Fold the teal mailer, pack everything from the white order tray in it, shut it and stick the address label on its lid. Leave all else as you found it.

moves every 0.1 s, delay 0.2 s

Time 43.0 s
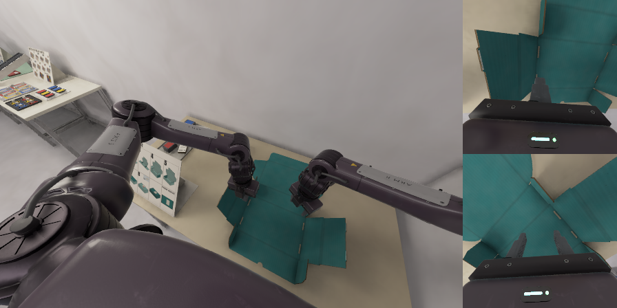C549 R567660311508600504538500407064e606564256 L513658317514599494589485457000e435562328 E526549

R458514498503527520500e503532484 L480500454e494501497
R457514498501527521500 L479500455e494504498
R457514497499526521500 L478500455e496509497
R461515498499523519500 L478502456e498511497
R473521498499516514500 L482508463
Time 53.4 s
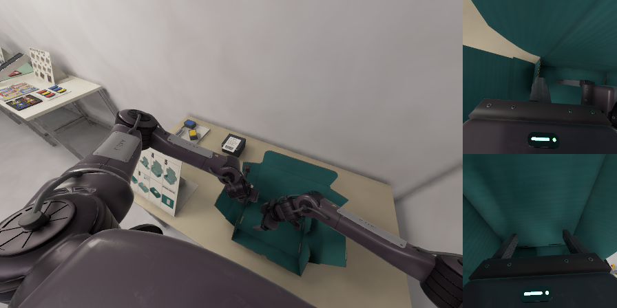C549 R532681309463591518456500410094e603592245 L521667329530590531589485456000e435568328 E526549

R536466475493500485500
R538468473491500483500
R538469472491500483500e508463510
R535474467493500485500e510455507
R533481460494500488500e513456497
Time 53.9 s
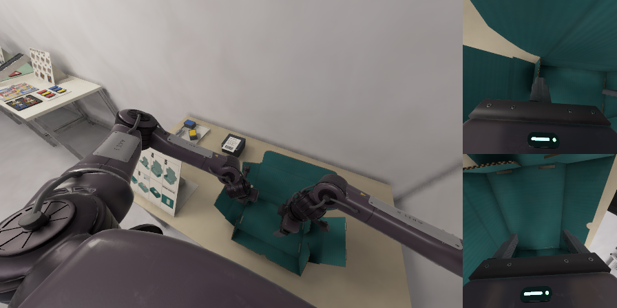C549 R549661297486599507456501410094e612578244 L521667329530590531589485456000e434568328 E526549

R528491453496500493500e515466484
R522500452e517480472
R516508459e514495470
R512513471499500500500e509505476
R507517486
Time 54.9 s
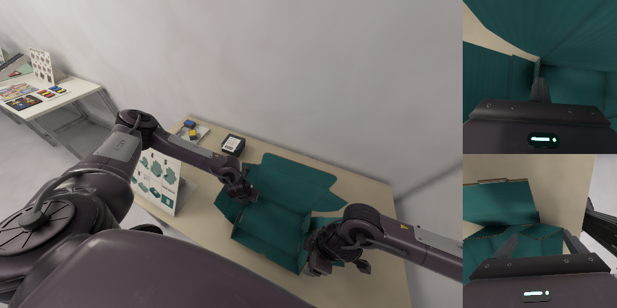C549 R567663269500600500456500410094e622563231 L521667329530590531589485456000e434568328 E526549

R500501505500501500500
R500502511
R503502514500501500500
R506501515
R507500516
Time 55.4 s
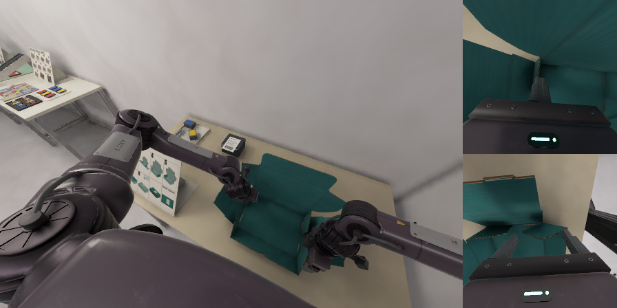C549 R567664272500600500455500411094e621563233 L520667329530590531589485456000e434568328 E526549

R507499516
R508501517
R509503518
R509505518
R508506516e495499510
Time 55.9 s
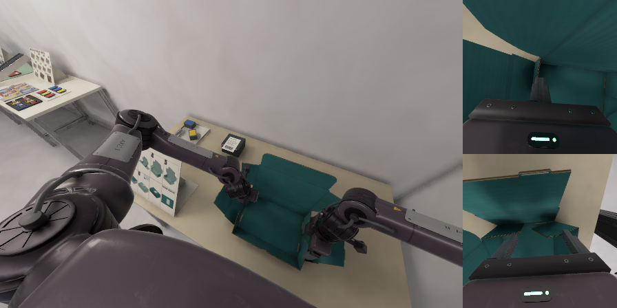C549 R572663281500600499455499411094e620562236 L521667329530590531589485456000e434568328 E526549

R507508513
R506508511
R505508508
R504508506 L498503501
R502508503
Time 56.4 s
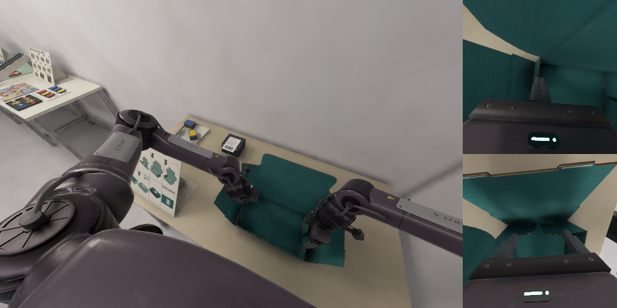C549 R576666289500600499455499411094e618562239 L521668329530590531589485456000e435569328 E526549

R500508499
R499507497
hold
hold
L497492500
L496478498500500501540
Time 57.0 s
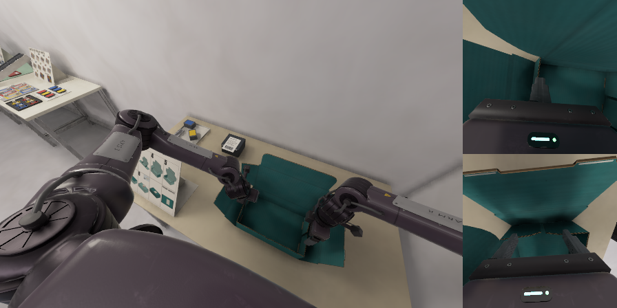C549 R577667291500600499455499411093e617563241 L520668329530590531589485456000e434569328 E526549

L494462495500500501540
L488455493499500503540
L472462494496501508540
L455474497493501513540
L446484502492501513540e472481492
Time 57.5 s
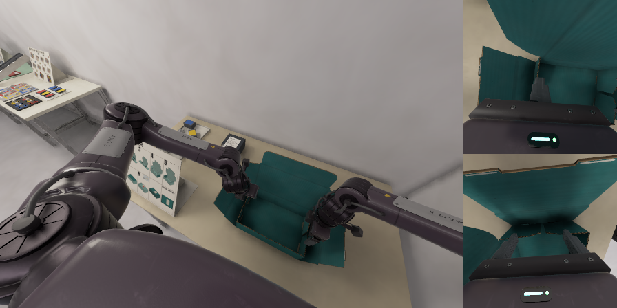C549 R577667291500600500455500411094e617563240 L517653327528591530589487456000e430562327 E526549

L444490507493501511531e467484487
L446495514496501507500
L451500518
L463510515
L477520510500500501500
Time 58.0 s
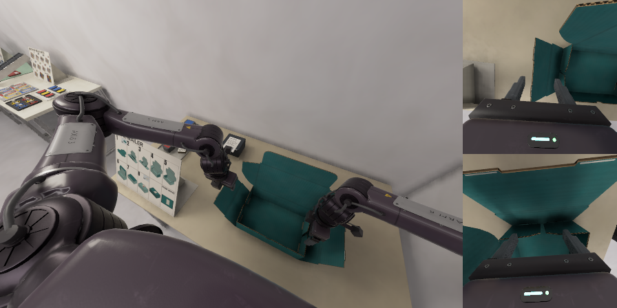C549 R577667291500600500455500411094e618563240 L490645330511598519589499455060e413553321 E526549

L491524504
L501523500
L503514498
hold
hold
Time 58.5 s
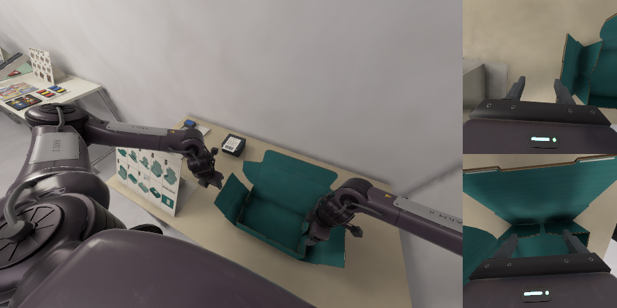C549 R577667291500600500455500411094e618563240 L480655335510598518589500455060e405557315 E526549

hold
L501499499
hold
L502499499
L503498499
hold
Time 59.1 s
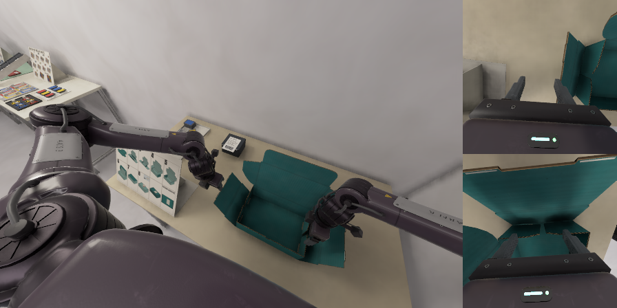C549 R577667291500600500455500411094e618563240 L480656335510598519589500455060e405557315 E526549

L502499499
hold
hold
L502504501
R500506495 L505507503500501500500
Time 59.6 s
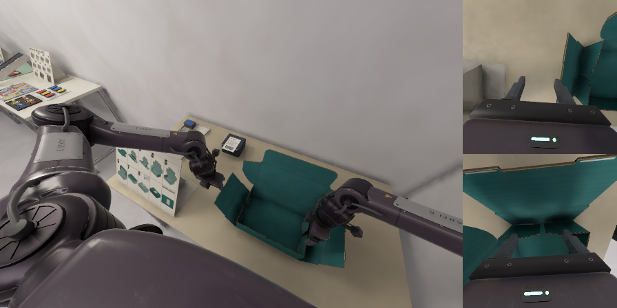C549 R577667291500600500455500411094e618563240 L480655335510598519589500455060e406557316 E526549

L513498497
L522488489500501500540
L526487485500500500540e523496515
L527492485500500500540e529497515
L526494486500500500540
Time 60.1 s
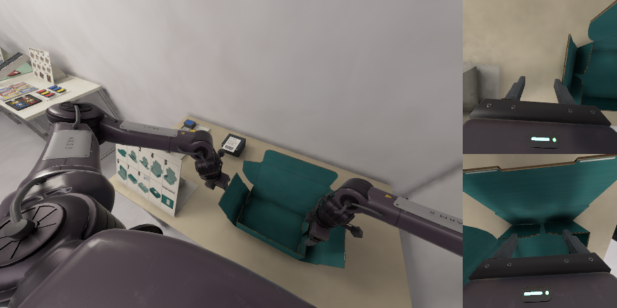C549 R577667291500600500455500411094e618563240 L487654333510598518589499454060e411558319 E526549

L525494486500500500540
L524498486500500500533
L523503487
L522510487
L523514488
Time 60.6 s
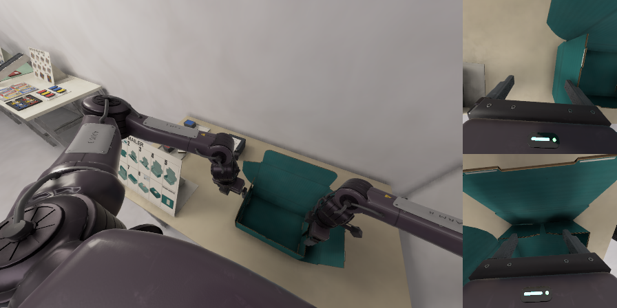C549 R577667291500600500455500411094e618563240 L501652326511598518589499454110e424557326 E526549

L521517489
L517518490
L513519492
L510519494500500500480
L507519496501500499500e512509499
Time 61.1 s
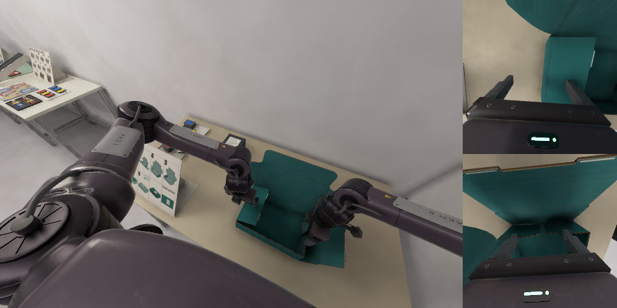C549 R576667291500600500455500411094e618563240 L511660321510598518589500454110e439563329 E526549

L506517496502500498460
L506513496503500499500
L507508495
L508504495
L508502495
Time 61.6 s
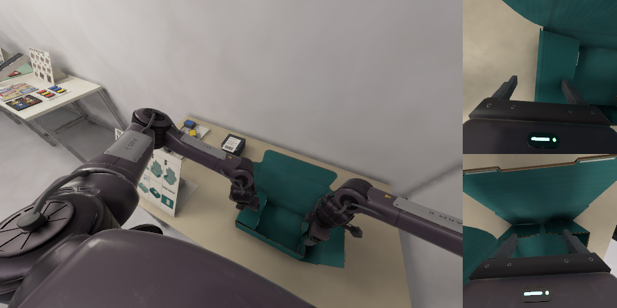C549 R576667291500600500455500411094e618563240 L515669319512597521589499454086e444568329 E526549

L505501496
hold
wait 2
L501500499500500500488
L503501498
L503503498501500500485
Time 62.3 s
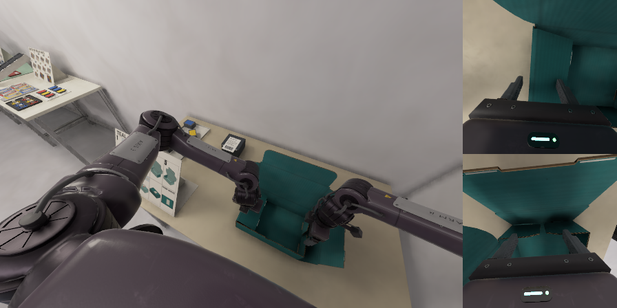C549 R576667291500600500455500411094e618563240 L518670317512597521589499454070e448570329 E526549

L501505499
L499505499501500500500
L499505499502500499500
L499506499
L499506500501500500495
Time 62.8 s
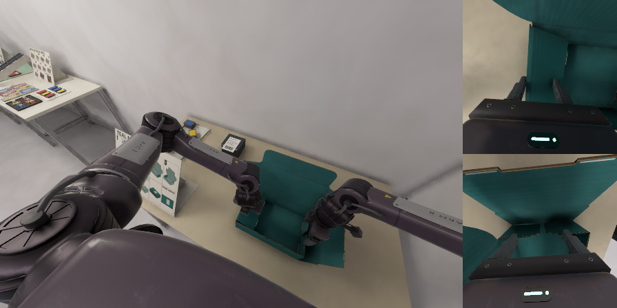C549 R576667291500600501455500411094e618563240 L519672317512597522589500454055e449571329 E526549

L499505500501500501500
L499505500502500501500
L499506499502501502500
L498506499502500502500
L498506500503500502494
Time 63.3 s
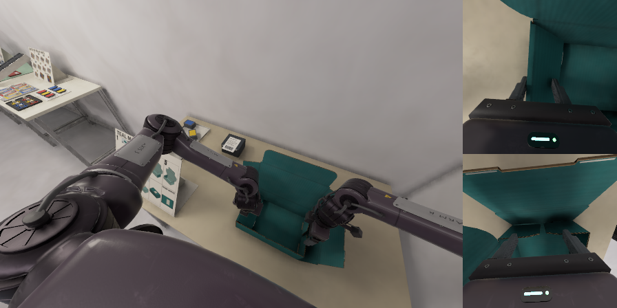C549 R576667291500600500455500411094e618563240 L519675317512596525589501454050e450573328 E526549

L497506500502500502500
L499507499501500503500
L498507500501500503500
L498506500502500502500
L498506500502500503500
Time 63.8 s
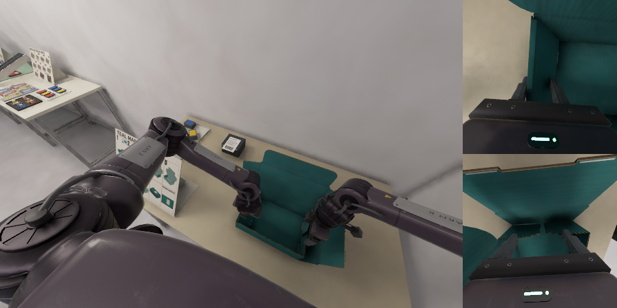C549 R577667291500600500455500411094e618563240 L518678317508596528589506454044e453575327 E526549

L498506500501500503489
L497506501
L497506501501500501500
L496505501501500502484
L498505501
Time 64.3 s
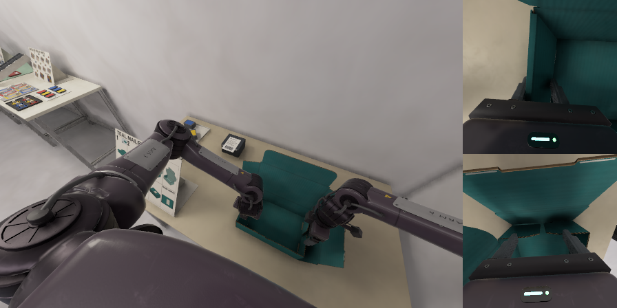C549 R576667291500600501455500411094e618563240 L517681317505595530588510454043e456577327 E526549

L497506501501500502490
L496506501501500502490
L496506501501500502490
L496506501501499502490
R501500501 L501500500500500501490
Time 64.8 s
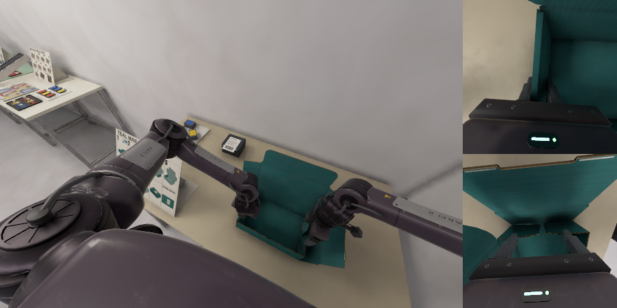C549 R577667291500600500455500411094e618563241 L516681319508595529588507454025e453576328 E526549

L502500499501500502490
hold
hold
hold
R499490496 L499503500501499501497
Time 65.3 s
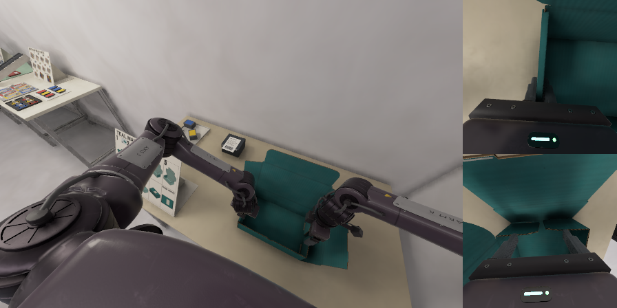C549 R577667291500600500455500411094e618563240 L516681318511596528589503454012e450575327 E526549

R498477495500499500466 L499506500500498500500
R499464494501495500500 L498508501
R501459492501489499500 L497511501
R507469492502477498500 L497514501
R513485492503466497500e508485483 L497516501
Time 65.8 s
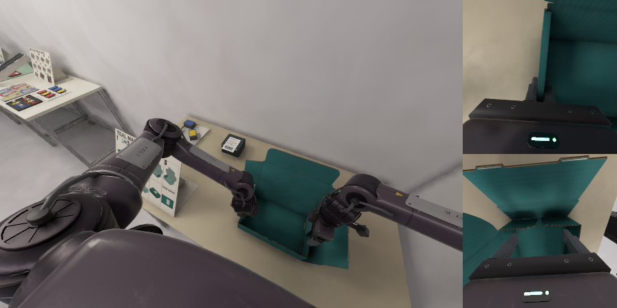C549 R576658289500600501458501409094e620559237 L516681318512596527589501455010e449576328 E526549

R516493492503460496500 L497516501
R516494492503459495500 L497514500
R515495492503459494500 L497515500
R516495493503459493500 L497516501
R516495493502460493500 L497516501
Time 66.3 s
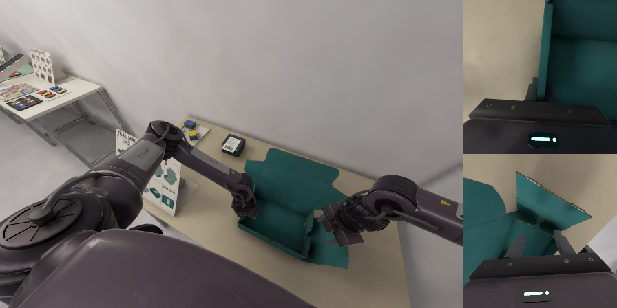C549 R583648285504600508519507402060e624552227 L517685319512596527589501455010e450577327 E526549

R518495492502461492500e504494475 L497516501
R525495489501464492500
R533496485501470494500
R541498480500482496500 L498515502
R542502479
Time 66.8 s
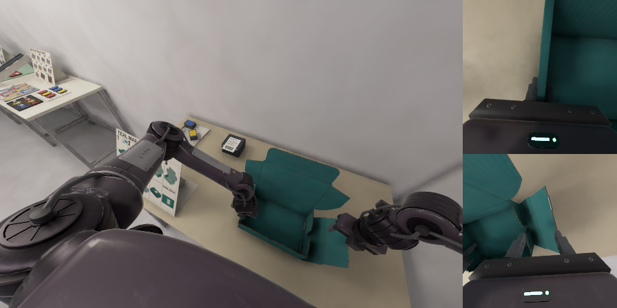C549 R594646280509598517581503441060e627549213 L517685319511596525589501455010e450578328 E526549

R531512485500499500500
R518521492
R507524498
R499522501500500499500
R497513502
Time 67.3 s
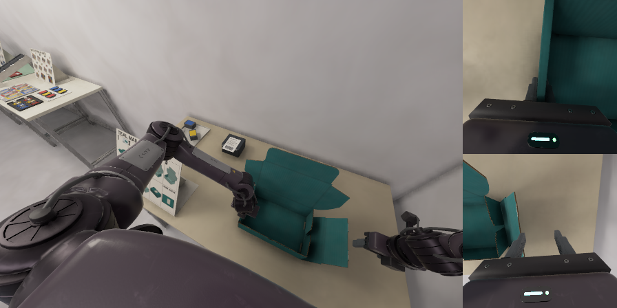C549 R612650272508598518589501455060e625553195 L517685319511596524589501455010e450578328 E526549

hold
hold
hold
hold
hold
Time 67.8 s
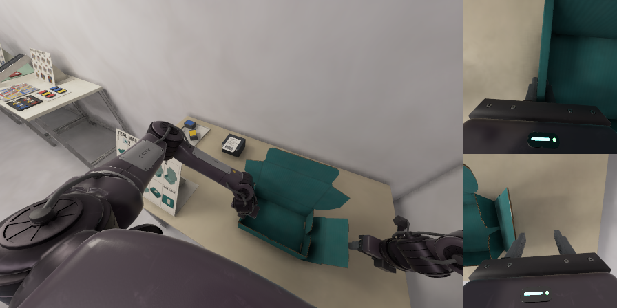C549 R612656272509598518589500455060e626554197 L517685319511596524589502455010e450578328 E526549

R500500502
R500500503
hold
hold
hold
R496503501 L498511502504500500500
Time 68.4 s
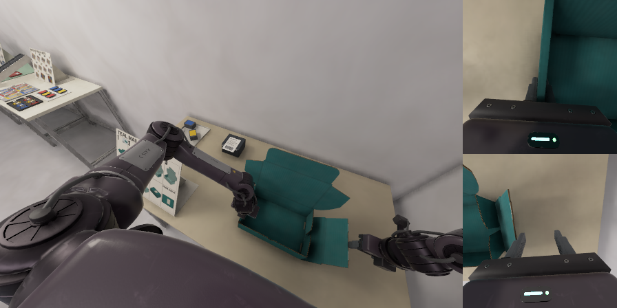C549 R612656272509598519589500455060e626554197 L517685319511596524589502455010e450578328 E526549

R492504502 L499507502
R486497505e501497511 L499504502
R480489508500500500540e501493516 L499502502504500500495
R475489511500500500540 L499501502504500500495
R473493512500501500540 L499501502504500500495
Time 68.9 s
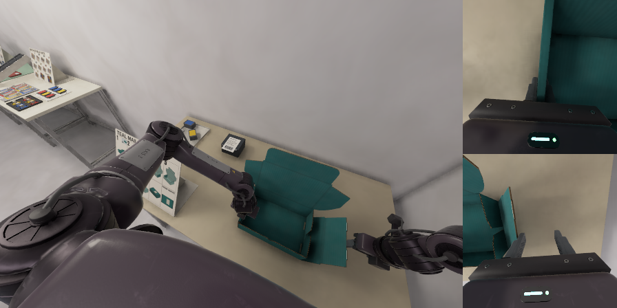C549 R607656273509598518589500455060e626553199 L516685318510597524589502455010e449577327 E526549

R473495512500500500540
R474495511500500500540 L499502502
R475499511500500500537
R476504511
R476512510
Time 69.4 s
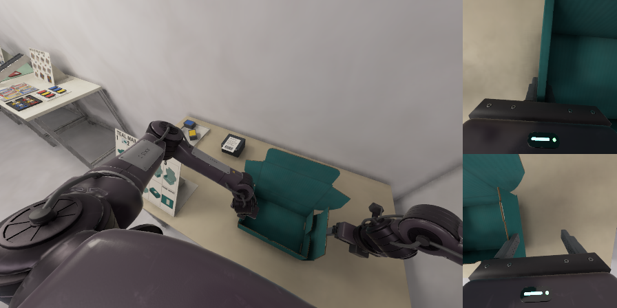C549 R593651280509598519589501455094e626551211 L516685318511596524589501455009e449577327 E526549

R477516510
R479517509
R481518509
R484519507e492507524
R488519505500500500481e493508519
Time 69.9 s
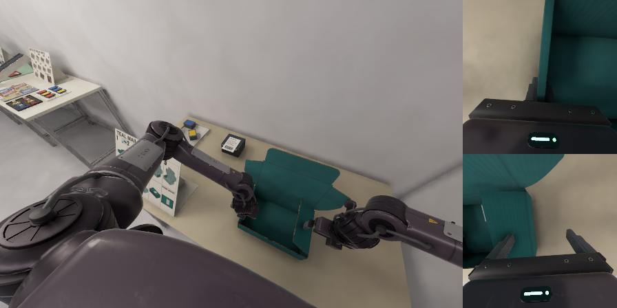C549 R582659285509598518589500455109e623554226 L516685318511596524589501455009e449577327 E526549

R492519503501500499500
R495518502502500499461
R494513502502500499500
R492508503502499499500
R491505504
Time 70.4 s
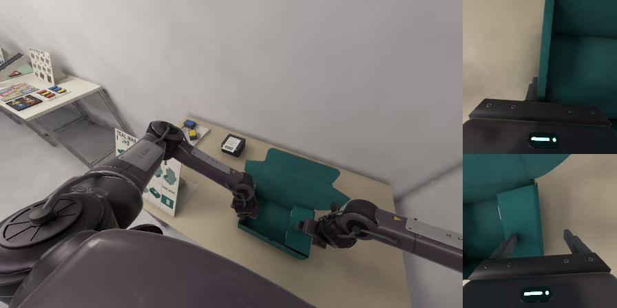C549 R577668288510597520589500454091e620560235 L516685317511596524589501455009e450577327 E526549

R491503503
R494501502
hold
hold
hold
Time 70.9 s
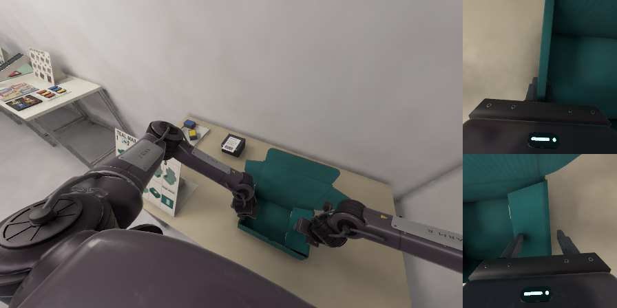C549 R573670290510597522589501455070e618562238 L516685317511597524589501455009e450577327 E526549

R498500500500500499488
R497501501
R497503501500500500484
R498505500501500500500
R500506499501500499500
R500506499
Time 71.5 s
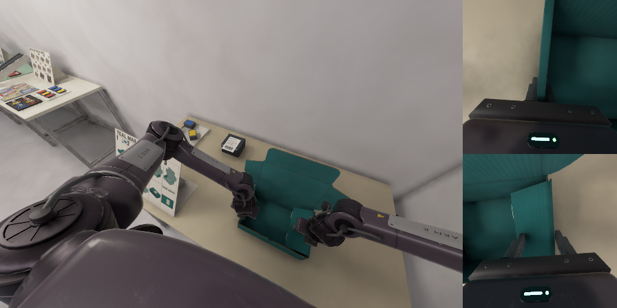C549 R572671290511597522589500455055e618563240 L516685317511596524589501455009e450577327 E526549

R500506499501500499500
R500506499501500499496
R500506499501500498500
R500505499500500497500
R500505498
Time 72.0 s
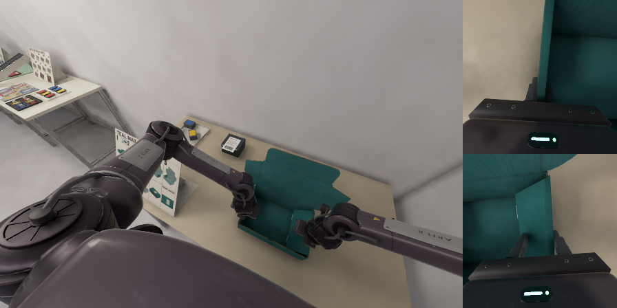C549 R573674290512596524589500455050e617564240 L516685318511597524589501455009e450577327 E526549

R500506498500500497500
R501506498500500497493
R501506499500500497500
R500507499499500498500
R500507499498500498500
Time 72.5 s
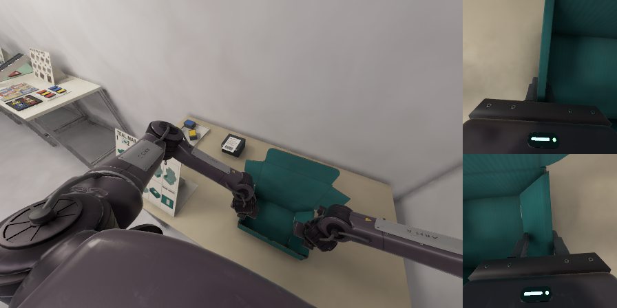C549 R573676290517596524589495455044e616566242 L516685318511597524589501455009e449577327 E526549

R501507499499500497500
R501506499499500497500
R501506498499500498492
R502506498499500498500
R503507498
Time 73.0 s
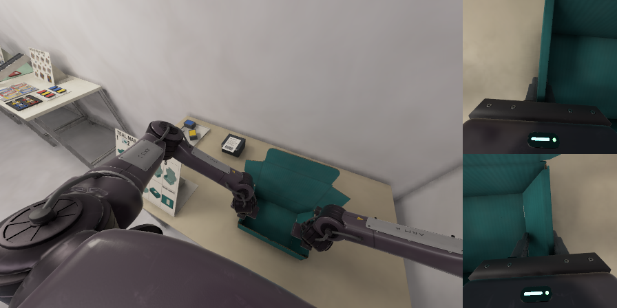C549 R574680289521595522589491455044e614569245 L516685318511597524589501455009e450577327 E526549

R503506498499500499486
R501504498
R501504498500501499490
R502504498500501499490
R499500500500500500500 L500500500500500500500
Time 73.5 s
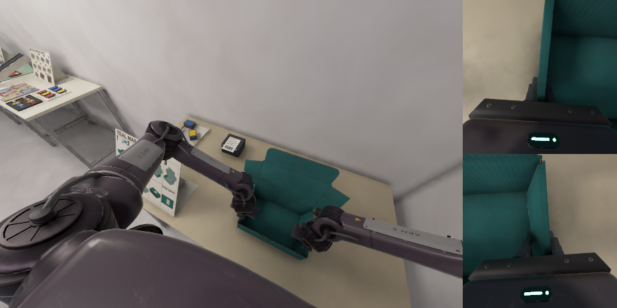C549 R576682289522595521589489456032e614569245 L516685318511597524589501455009e449577327 E526549

hold
R499500501499500498500
hold
R499500500
hold
